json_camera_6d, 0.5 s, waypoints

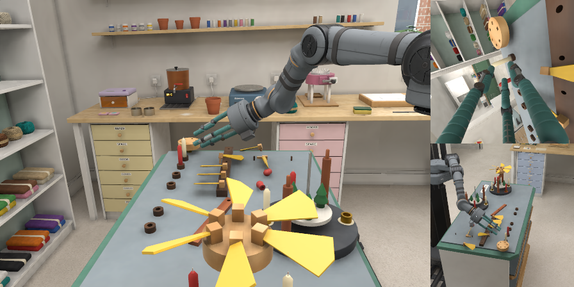R -51 -12 1080, -82 41 39, 57 57 59, 38. Base. Camera 1256, -4 -94 -33
{"arm": {"position": [-0.051, -0.012, 1.080], "rotation": [-0.021, -0.710, 0.704, 0.567, 0.572, 0.593], "gripper": 0.038}, "base": [0.000, 0.000, 0.000]}

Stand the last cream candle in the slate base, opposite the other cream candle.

{"arm": {"position": [-0.107, 0.009, 1.115], "rotation": [0.021, -0.714, 0.699, 0.586, 0.576, 0.570], "gripper": 0.038}, "base": [0.000, 0.000, 0.000]}
